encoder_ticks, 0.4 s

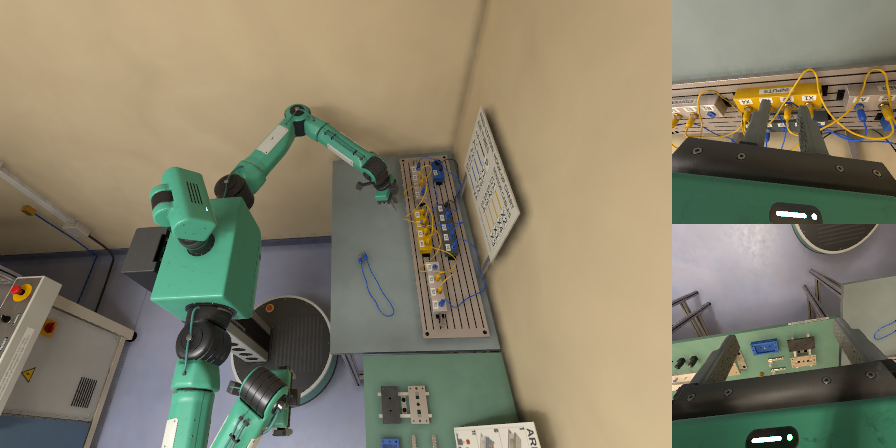R joints 97 90 -62 139 118 -112 54, 299 -386 373, 0 0 -100, 0 100 0, 110. L joints 92 62 -100 106 79 -63 28, 628 333 177, 34 -12 -93, 32 95 0, 32. Torso joints 710. Base. Camera 527 -484 1298, -10 55 -83, 99 0 -12
3155,3077,1347,3629,3394,770,2665,110,3097,2757,911,3253,2944,1334,2363,32,710,0,0,2048

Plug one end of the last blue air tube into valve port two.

3155,3078,1347,3629,3394,770,2664,110,3115,2687,904,3223,3048,1194,2233,32,710,0,0,2048
